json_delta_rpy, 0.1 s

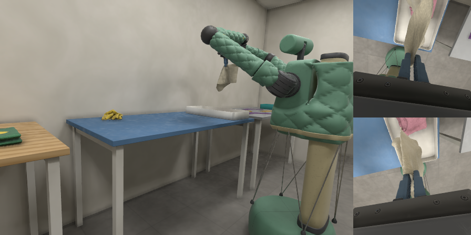R 674 -84 1272, -13 -1 -99, 1 -100 1, 8. L 555 -85 1272, 13 0 -99, 1 -100 0, 9. Base. Camera -359 1497 1040, 71 -69 -14, -69 -72 4

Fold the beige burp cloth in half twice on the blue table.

{"right": {"position": {"x": 0.3, "y": -1.5, "z": -0.3}, "grip": 0.05}, "left": {"position": {"x": 0.4, "y": -1.5, "z": -0.3}, "grip": 0.06}, "base": {"forward": -1.0, "left": 4.5, "turn_left": 0.0}}
